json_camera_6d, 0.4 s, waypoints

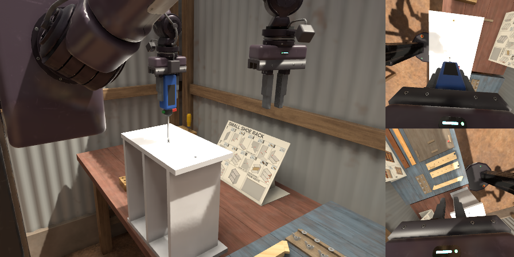R 175 -57 626, -1 95 32, -95 9 -31, 20. L -79 -103 904, -2 94 33, 80 -18 58, 42. Base. Camera 711, 1 -95 -31
{"right": {"position": [0.175, -0.057, 0.626], "rotation": [0.321, 0.303, -0.898, -0.947, 0.094, -0.306], "gripper": 0.020}, "left": {"position": [-0.079, -0.103, 0.904], "rotation": [-0.603, -0.278, 0.747, 0.797, -0.184, 0.575], "gripper": 0.042}, "base": [0.000, 0.000, 0.000]}

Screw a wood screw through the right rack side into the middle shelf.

{"right": {"position": [0.176, -0.057, 0.627], "rotation": [0.320, 0.302, -0.898, -0.947, 0.093, -0.307], "gripper": 0.020}, "left": {"position": [-0.080, -0.089, 0.908], "rotation": [-0.589, -0.273, 0.761, 0.808, -0.177, 0.562], "gripper": 0.032}, "base": [0.000, 0.000, 0.000]}
